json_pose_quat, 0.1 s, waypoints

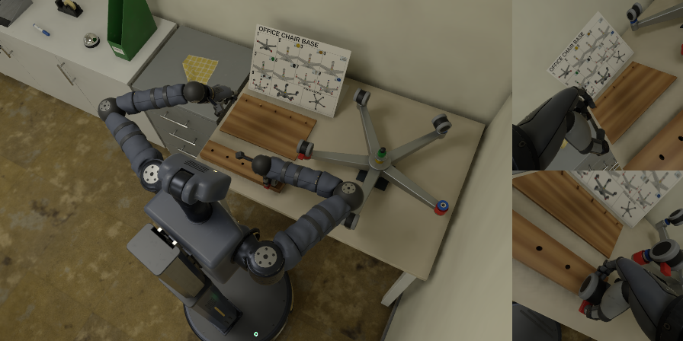R 388 45 838, -20 -4 -98, 96 19 -21, 61, tips 15 9 124, 23 85 125, 6 85 126, -10 40 66, -21 39 60. L 461 309 992, 0 0 -100, -100 4 0, 28, tips 16 -17 107, 16 -77 107, 6 -43 74, -10 -40 66, -21 -39 60. Base. Camera -111 -508 2300, 29 37 -88, 65 -76 -11
{"right": {"position": [0.388, 0.045, 0.838], "rotation": [0.066, -0.629, -0.770, 0.082], "gripper": 0.061, "thumb": [0.015, 0.009, 0.124], "index": [0.023, 0.085, 0.125], "middle": [0.006, 0.085, 0.126], "ring": [-0.010, 0.040, 0.066], "little": [-0.021, 0.039, 0.060]}, "left": {"position": [0.461, 0.309, 0.992], "rotation": [0.002, 0.692, -0.722, -0.001], "gripper": 0.028, "thumb": [0.016, -0.017, 0.107], "index": [0.016, -0.077, 0.107], "middle": [0.006, -0.043, 0.074], "ring": [-0.010, -0.040, 0.066], "little": [-0.021, -0.039, 0.060]}, "base": [0.000, 0.000, 0.000]}

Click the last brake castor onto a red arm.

{"right": {"gripper": 0.050, "thumb": [0.015, 0.018, 0.124], "index": [0.023, 0.076, 0.125], "middle": [0.006, 0.076, 0.125]}, "left": {"rotation": [0.000, 0.693, -0.721, -0.002], "gripper": 0.029, "thumb": [0.015, -0.016, 0.107], "index": [0.016, -0.077, 0.108]}}
